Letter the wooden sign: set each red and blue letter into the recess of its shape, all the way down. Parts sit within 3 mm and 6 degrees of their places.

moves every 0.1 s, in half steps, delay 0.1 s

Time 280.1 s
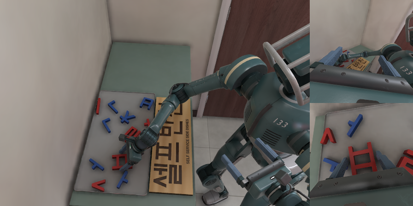C549 R465782403441581494490500599084e535739471 L562665349455507589589500546110e615730290

R500502500
hold
R501500498500500500460
R501498498500500500460
R500500500500498500460
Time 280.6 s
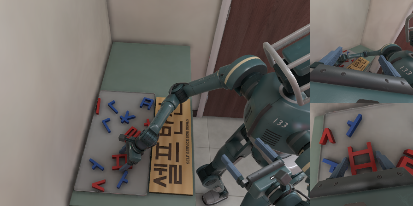C549 R466783403441581494491500600072e535739471 L562665349455507589589500546110e615729290

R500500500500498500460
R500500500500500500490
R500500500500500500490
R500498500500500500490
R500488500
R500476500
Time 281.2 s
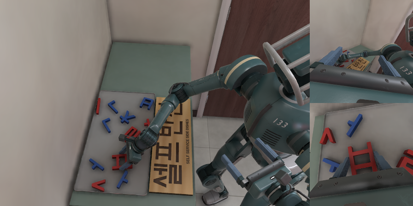C549 R466782403441581494490500600071e535739471 L562665349455507589589500546110e615730290

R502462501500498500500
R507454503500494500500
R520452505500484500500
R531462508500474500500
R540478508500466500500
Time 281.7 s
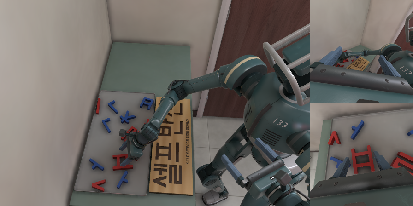C549 R468772404442581489482500598069e534735477 L562665349455507589589500546110e615730290

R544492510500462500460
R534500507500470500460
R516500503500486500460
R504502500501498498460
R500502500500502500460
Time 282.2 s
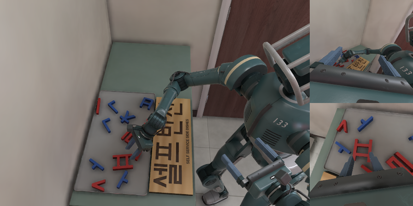C549 R476770405446581477461500592032e536734486 L562665349455507589589500546110e615730290

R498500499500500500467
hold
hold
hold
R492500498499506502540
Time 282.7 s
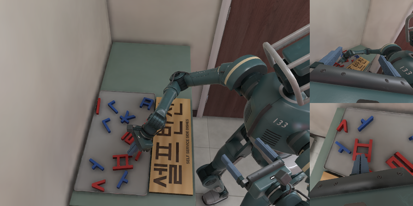C549 R476770405446581477460500592000e536734486 L562665349455507589589500546110e615730290

R484500497499514502540
R473498492498522504540
R463498489499530506540
R462504491498532508540
R468512493499528506540
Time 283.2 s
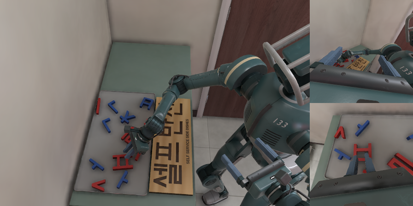C549 R468770403439578488480500598034e534736477 L562665349455507589589500546110e615729290

R479524497500518504540e494502475
R488528497499510502540e492494489
R495520497499504502532e495494497
hold
hold
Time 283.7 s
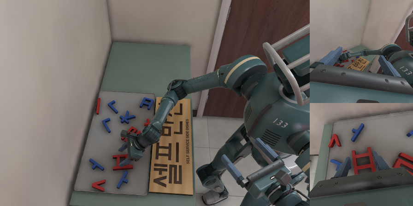C549 R465775403436577493490500599075e533736474 L562665349455507589589500546110e615729290

R502500501
hold
hold
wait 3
R500504500
R498506499
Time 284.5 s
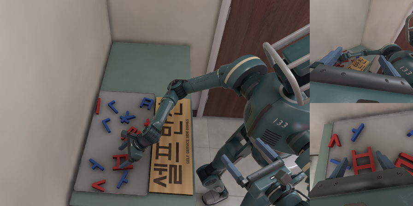C549 R465775403436577493489500599084e533736474 L562665349455507589589500546110e615730290

R498510499500502500500
R498514499
R500520500
R500522500
R501520498
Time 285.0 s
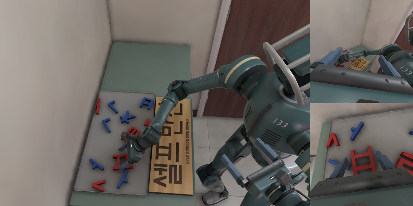C549 R465779403436577494490500600084e534737473 L562665349455507589589500546110e615730290

R500518500
R500514500
R500510500e496492500
hold
hold
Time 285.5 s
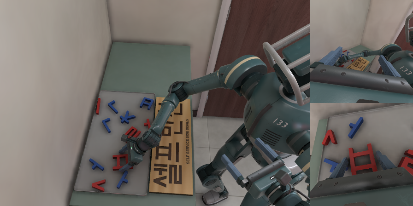C549 R465783402436577494490500600084e534737473 L562665349455507589589500546110e615729290

hold
R500500500500500500460
R500500500500500500460
R500500500500500500460
R500500500500500500460
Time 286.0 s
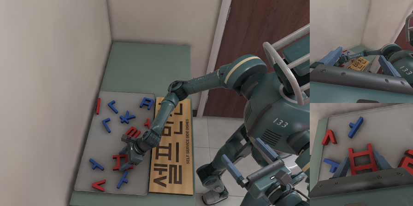C549 R465782402436577494490500600071e534737473 L562665349455507589589500546110e615729290

R500500500500500500490
R500500500500500500490
R500494500500500500490
R500482500
R500468500
R504456502500498500500
R512452503500490500500
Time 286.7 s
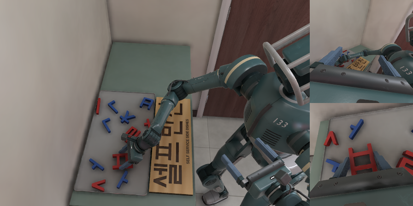C549 R465778402436577494490500600071e533735474 L562665349455507589589500546110e615729290

R524454505500478500500
R536470508500468500500
R544486510500464500500
R547496509500462500500
R547500509500460500500
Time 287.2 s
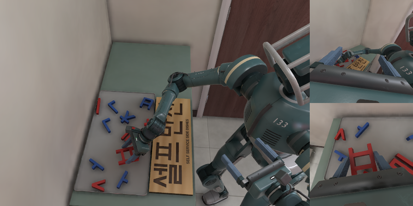C549 R475770405440576477463500593071e535731487 L562665349455507589589500546110e615729290

R548500512500460500500
R548502512500460500500
R548500512500462500500
R548500510501462498500
R548500510499460497500
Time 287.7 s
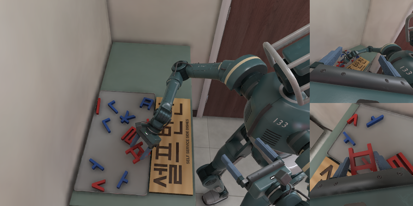C549 R486770407450577459436499577071e540725501 L562665349455507589589500546110e615729290

R548500512498460499500
R549500512499462502500
R549500512500462500500
R549502512500460500500
R549504512500460500500
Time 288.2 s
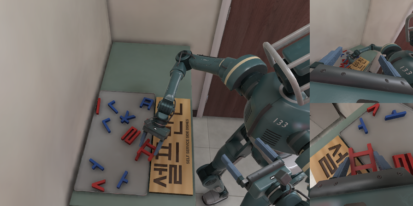C549 R500770411471577443411500546071e544717511 L562665349455507589589500546110e615729290

R551508513500460500500
R550510515500460500500
R547512513500464500500
R541514511500468500500
R531512508500476500500
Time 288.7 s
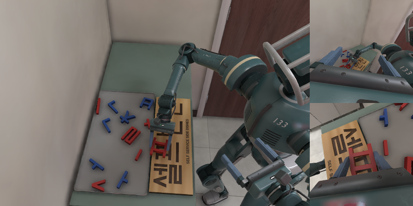C549 R513773414491577436401500514071e548713515 L562665349455507589589500546110e615729290

R517508506500484500500
R507506503
R502506501
hold
hold
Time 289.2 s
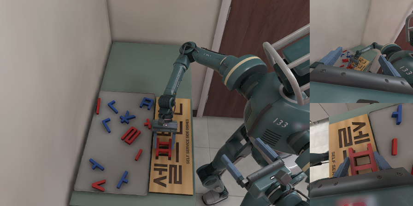C549 R515774415496577436400500507071e548713516 L562665349455507589589500546110e615729290

R500500500
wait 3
R500502500
R500506500
R501512498
R501512498502500501500
R499512497
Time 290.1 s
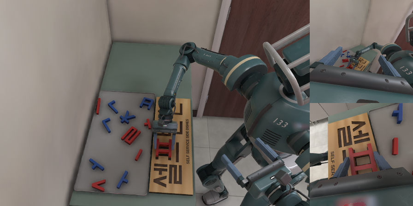C549 R516776415496577436400500507071e548714515 L562665349455507589589500546110e615729290

R499510497
R501512498
R500512500e496498498
R499512502
R499510502
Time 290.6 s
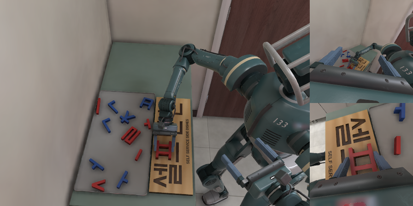C549 R515779414495577437400500507071e547714514 L562665349455507589589500546110e615729290

R500510500
R500508500
hold
hold
R500502500500500500510
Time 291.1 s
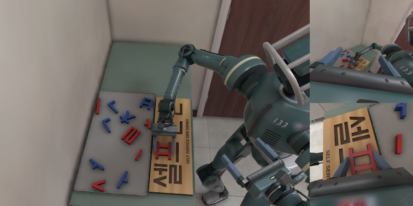C549 R515781414495577437400500507071e547715514 L562665349455507589589500546110e615729290

R500502500500500500506
hold
hold
R500496500
R500488500
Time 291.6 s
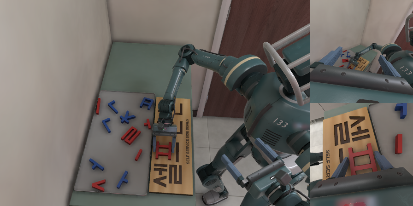C549 R515781414495577437400500507077e547715514 L562665349455507589589500546110e615729290

R498476499
R492464498
R474458494500504500500
R442462488500512500500
R416474482500518500519
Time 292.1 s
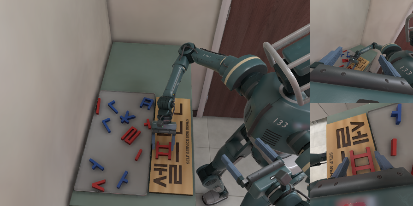C549 R512773414494577437400500509077e546713513 L562665349455507589589500546110e615729290

R399486479500520500500
R391494477500522500500
R390498476500524500500
R391500477500524500500
R390500479499524502500
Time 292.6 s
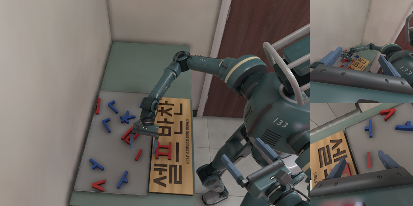C549 R485771408482577439404500529096e536719500 L562665349455507589589500546110e615729290

R389502478499524502500
R389506478499524502500
R389510478499522502500
R389516478502522501500
R395520479502522501500
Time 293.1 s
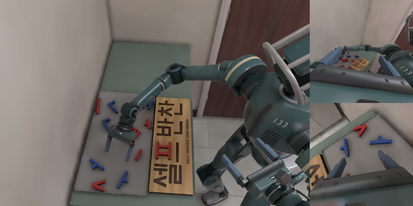C549 R456772402470577443412501547096e527723479 L562665349455507589589500546110e615729290

R407522482501520503500
R428520488499516502500
R457514493499510502500
R479508497501506503500
R491506500
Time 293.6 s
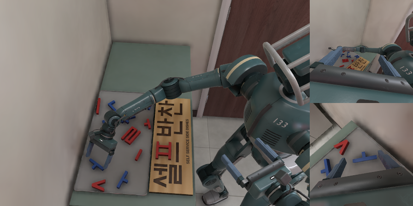C549 R438777398463577448419501559096e524722461 L562665349455507589589500546110e615729290

hold
hold
hold
hold
R501506503
R501512503
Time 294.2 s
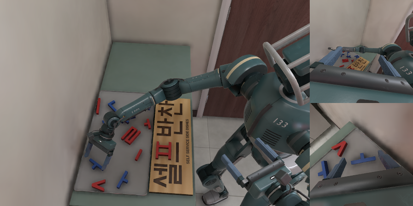C549 R437778398462577448419500559096e524722460 L562665349455507589589500546110e615729290

R499518502
R499520502
R500520500
R500516500
R500510500
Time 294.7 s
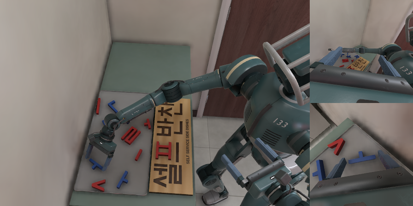C549 R437782399462577448419500559096e524723458 L562665349455507589589500546110e615729290

R500506500
hold
hold
R500500500500500500460
R500500500500500500460
R500500500500500500460
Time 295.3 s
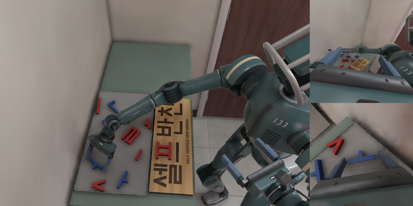C549 R437783399462577448419500559092e524724457 L562665349455507589589500546110e615729290

R500500500500500500460
R500500500500500500490
R500500500500500500490
R500498500500500500490
R500490500
R499478502
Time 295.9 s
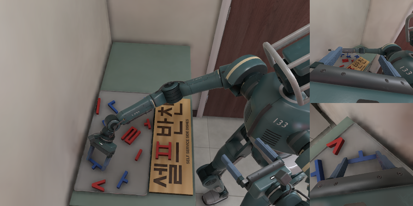C549 R437782399462577448419500559083e524724458 L562665349455507589589500546110e615729290

R501464503500502500500
R505458509500506500500
R517460521500516500500
R528468535501526498500
R537482544499534497500
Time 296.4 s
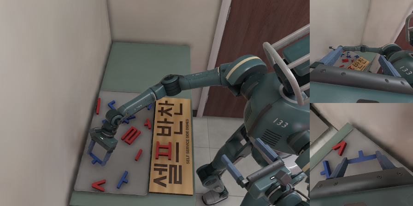C549 R440773403456577453427499568083e524721472 L562665349455507589589500546110e615729290

R539494548498538499500
R541500548498540499500
R541502548499540497500
R540500550501540498500
R540500550501540498500
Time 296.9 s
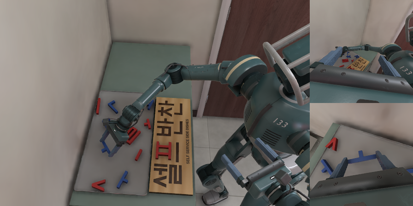C549 R451772417442577473458499591083e530721488 L562665349455507589589500546110e615729290

R542502551500540500500
R540502550500540500500
R540502550500540500500e515496529
R542500551499540497500
R543500554501540498500
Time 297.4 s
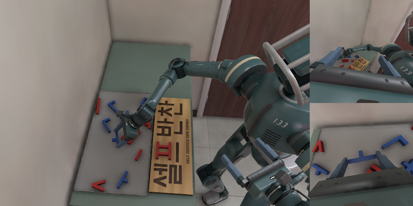C549 R461772429436576493489500599083e535721497 L562665349455507589589500546110e615730290

R543502554501540498500
R544502552500540500500
R544502552500540500500
R545502550501540498500
R545502550501540498500
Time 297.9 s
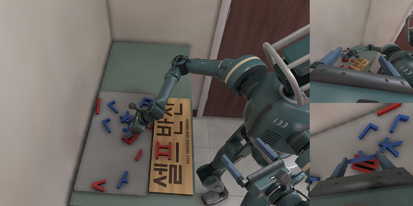C549 R473772443438577516525500597083e538721502 L562665349455507589589500546110e615730290

R545500550500540500500
R547500551500540500500
R547500551501540498500
R547502551501540498500
R547502551501540498500
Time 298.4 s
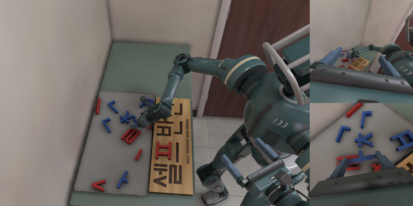C549 R486772458449577539561500580083e541721505 L562665349455507589589500546110e615730290

R547502549501540498500
R547500549500540500500
R547500549500538500500
R549500550501538498500e509484518
R550500548501540498500e506476516
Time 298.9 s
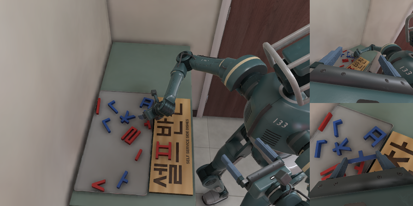C549 R499772471466577554585500553083e545720510 L562665349455507589589500546110e615730290

R548500547501540498500e507478517
R548500547501540498500e513484519
R550504548500540500500e518486522
R551506546500540500500e517484519
R551510546501540498500
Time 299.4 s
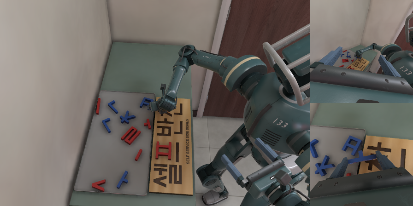C549 R511772482485577562597500523083e548715515 L562665349455507589589500546110e615729290

R548512543501538498500
R544512539500534500500
R536512532500530500500
R525510523500520500500
R513508510500510500500
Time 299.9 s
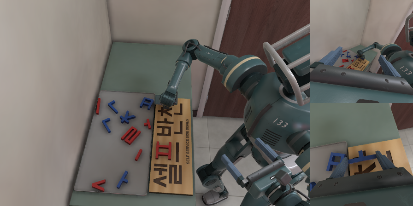C549 R521776491503577564600500495083e552711519 L562665349455507589589500546110e615730290

R505506504500504500500
hold
R500502500
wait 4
R500502500
R500506500
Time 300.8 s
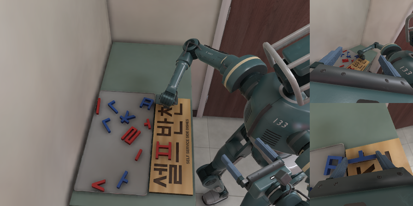C549 R522776492504577564600500493083e553711520 L562665349455507589589500546110e615729290

R500508500502500501500
R500508500
R502508501
R500510500
R500510500
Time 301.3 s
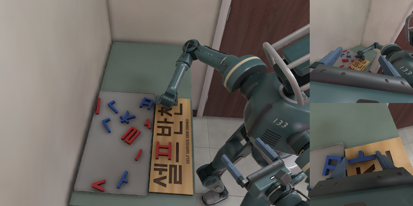C549 R522778492504576565600500493083e552712519 L562665349455507589589500546110e615729290

R500508500
R500508500
R500506500
R500504500
hold
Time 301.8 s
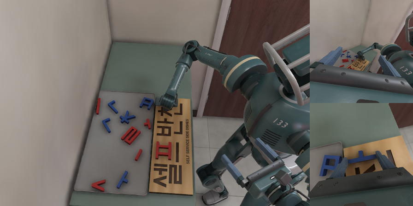C549 R522780492504576565600501493083e552713519 L562665349455507589589500546110e615729290

hold
R500502500500500500510
R500502500500500500506
hold
hold
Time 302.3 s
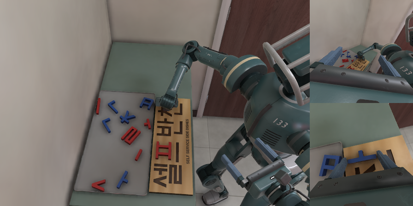C549 R522781492504576565600501493089e552713519 L562665349455507589589500546110e615730290

R500494500
R500486500
R496474498
R491464496500498500500
R473460487498494499500
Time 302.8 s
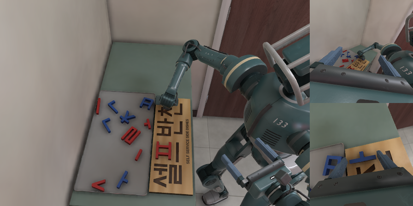C549 R521776492504576565600501494089e552711519 L562665349455507589589500546110e615729290

R447464477498488499500
R421474467497484501460
R408488461497480501460
R402496460497478501460
R401502457498478499460e453514449
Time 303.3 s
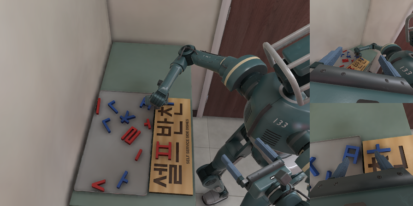C549 R501770483495578563600500508068e545717511 L562665349455507589589500546110e615729290

R401502457498478499460e452500448
R401500457497476501465e453492449
R401500457497476501500e457496446
R401500457497478501500e459500441
R399504456497478501500
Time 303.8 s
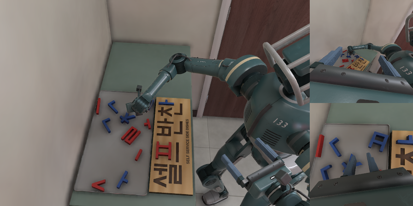C549 R475770472484579559596499527023e532717496 L562665349455507589589500546110e615729290

R402508455497478501500
R402514455496476500500
R402520455496476500500
R406526460497478501500
R418528463497482501500
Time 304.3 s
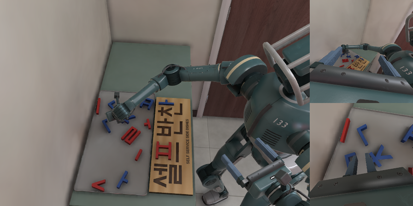C549 R450774461474581553589499546024e524718475 L562665349455507589589500546110e615729290

R440524473497486501500
R464518483
R484512492499496502500
R493506497
hold
